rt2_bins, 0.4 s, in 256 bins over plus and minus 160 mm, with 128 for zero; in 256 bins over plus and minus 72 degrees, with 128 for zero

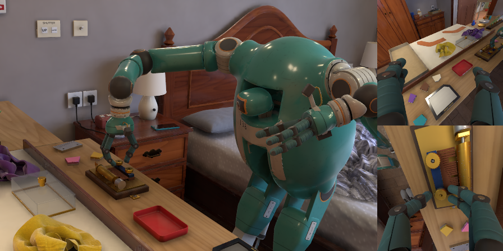R 486 -247 65, 1 1 -100, 99 -16 0, 31, tips 0 -25 145, 12 23 147, -12 23 147. L 445 309 306, 76 -50 -41, -61 -78 -17, 126, tips 0 75 145, 12 -74 147, -12 -74 147. Base. Camera 1176 919 630, -61 -73 -31, -78 62 7

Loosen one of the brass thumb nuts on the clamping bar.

0 129 129 129 128 129 37 194 128 128 128 128 128 128 128 128 128 128 128 128 128 128 128 0 128 128 128 128 128 128 128 128 128 128 128 128
